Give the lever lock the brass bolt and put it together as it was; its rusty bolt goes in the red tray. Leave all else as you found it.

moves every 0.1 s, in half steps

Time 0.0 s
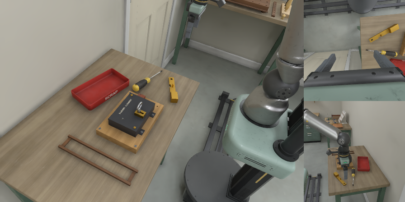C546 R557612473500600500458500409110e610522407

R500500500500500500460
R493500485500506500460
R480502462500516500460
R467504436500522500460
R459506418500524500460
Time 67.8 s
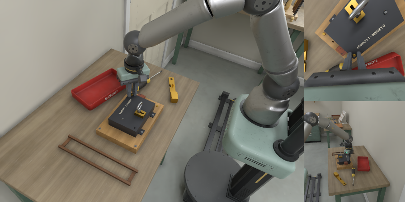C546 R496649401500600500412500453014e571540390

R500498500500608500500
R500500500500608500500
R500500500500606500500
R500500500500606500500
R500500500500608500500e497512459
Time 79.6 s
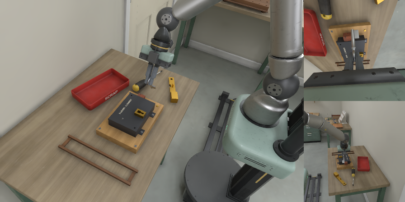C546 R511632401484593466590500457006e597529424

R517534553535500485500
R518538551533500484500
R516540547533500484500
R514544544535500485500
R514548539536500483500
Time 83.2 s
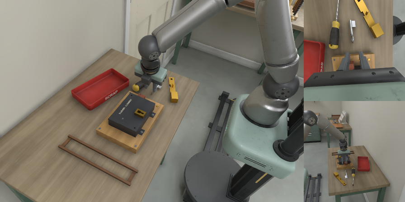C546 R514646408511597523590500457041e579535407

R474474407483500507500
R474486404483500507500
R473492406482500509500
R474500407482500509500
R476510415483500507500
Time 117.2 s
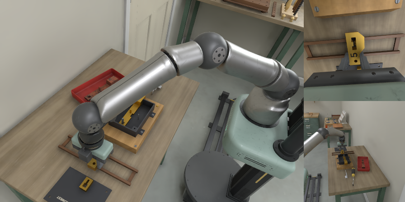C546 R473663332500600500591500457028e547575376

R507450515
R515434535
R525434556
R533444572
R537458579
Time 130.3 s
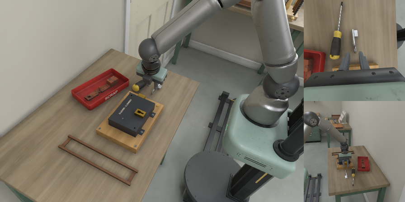C546 R518653420516594532590500457025e577537409

R508552527513500495500
R503532509
R501512503503500499500
R501500498
hold
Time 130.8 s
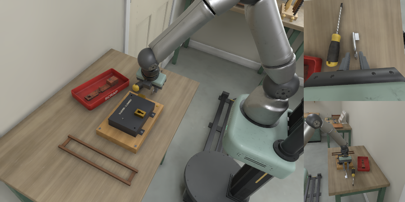C546 R518658422517592536590500457025e572540408

hold
hold
R500520500
R500536500
R497530501
R500516500
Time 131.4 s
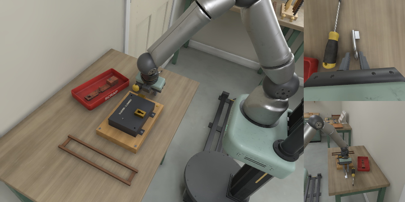C546 R518664422517592536590500457025e569543408

hold
hold
hold
R500500500500500500475
hold
hold
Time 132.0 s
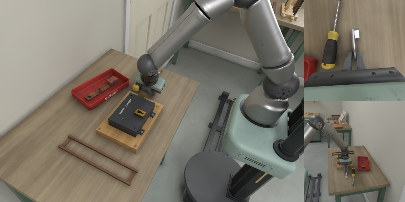C546 R518664422517592536590500457005e568543408

hold
hold
hold
R497478498489500505500
R496454495476500510500
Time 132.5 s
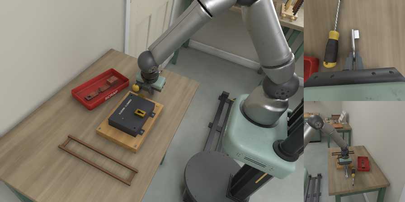C546 R518661422515594531590500457006e570542409

R498442492468500514500
R495442487467500516500
R494440481467500516500
R492440477464500517500
R488444468464500517500
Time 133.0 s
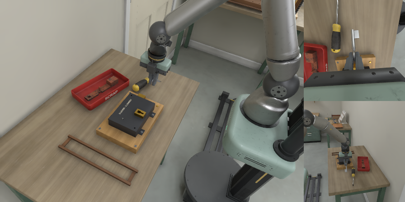C546 R516645417499600499590500457006e587532418

R486448461465500515500
R486452454465500515500
R484454450464500517500
R483460444464500517500
R480466440467500516500
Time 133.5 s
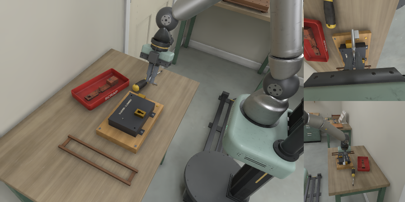C546 R512632403484593467590500457006e597529423

R480470438465500515500
R481474436464500517500
R479480435464500517500
R479484435464500517500
R478488434464500517500
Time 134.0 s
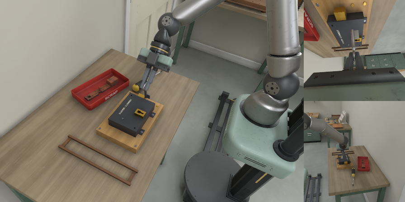C546 R506626385471574439590500457006e598532433

R480492438467500516500
R485506448471500514500
R487516462478500511500
R495514479487500505500
hold
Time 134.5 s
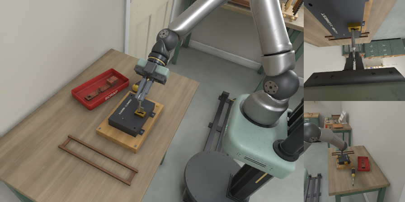C546 R503628374465557426590500457006e592544449

hold
hold
R500506500
R500512500
hold
hold
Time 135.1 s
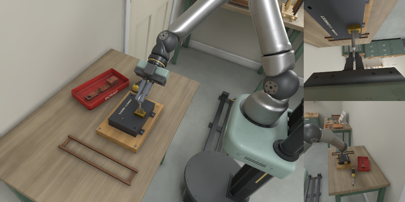C546 R503629374465557426590500457006e591545450

R500500500
hold
R500502500
R500512500
R500524500
R500530500
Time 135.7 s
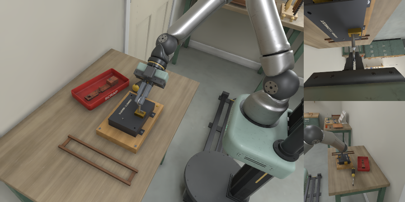C546 R503633374465557426590500457006e590547451

R500530500
R500530500
R500526500
R500518500
R500510500
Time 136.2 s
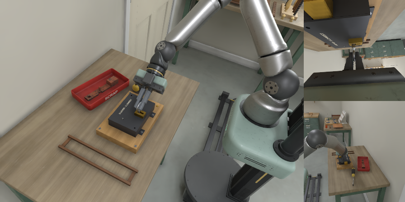C546 R503640374465557426590500457006e586552455

hold
hold
R500502500500500500519
hold
hold
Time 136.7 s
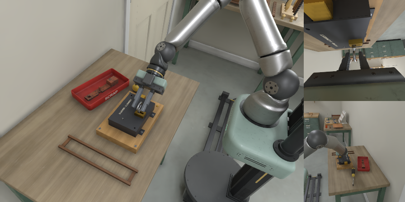C546 R503640374465557426590500457025e586553455

hold
hold
hold
hold
hold
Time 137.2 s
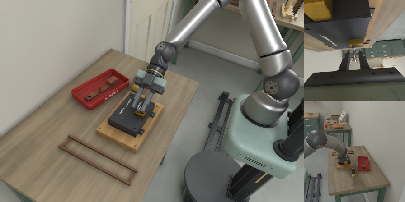C546 R503640374465557426590500457025e586553455

hold
R500478500503500499500
R502458501507500497500
R506456509515500493500
R510466521525500488500
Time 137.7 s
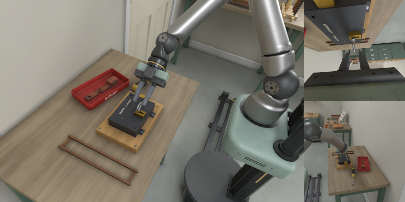C546 R504633376467565431590500457025e590544447

R517484536532500486500
R523502548533500484488
R524516553530500484500
R522524552532500486500
R522532549533500484500
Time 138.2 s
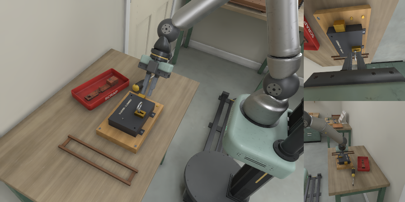C546 R510635389478586455590500457013e595531427

R521538544533500484500
R517544539532500486500
R516548533532500486500
R513550526532500486500
R510552521531500483500
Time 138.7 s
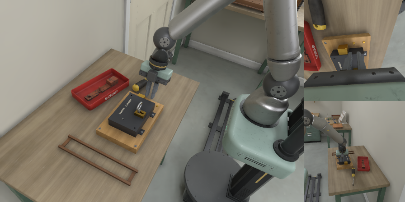C546 R514648399491598482590500457013e589531417

R507552517531500483500
R505548513531500487500
R503538507520500492500
R502526501
R502514501
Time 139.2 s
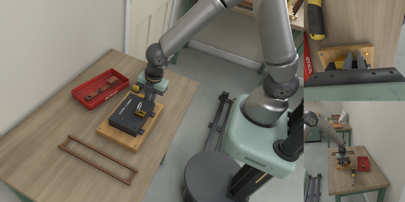C546 R515658401500600500590500457012e579535410

hold
hold
hold
R500500500500500500487
hold
hold
